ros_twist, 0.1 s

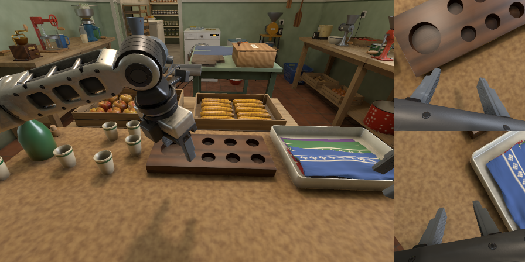R 437 -239 918, 13 24 -96, 99 -10 11, 46. L 440 150 905, 31 -11 -94, -44 -90 -4, 63. Base. Head 15 33. Camera 126 23 1168, 81 22 -54, 26 -97 0

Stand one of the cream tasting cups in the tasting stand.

right_twist: {linear: {x: -0.055, y: -0.031, z: 0.017}, angular: {x: 0.17, y: 0.09, z: -0.19}}
right_gripper: {position: 0.046}
left_twist: {linear: {x: -0.035, y: 0.179, z: -0.013}, angular: {x: -0.09, y: -0.19, z: 0.59}}
left_gripper: {position: 0.063}
cmd_vel: {linear: {x: 0.000, y: 0.000}, angular: {z: 0.00}}
head: {pan: 0.00, tilt: 0.00}
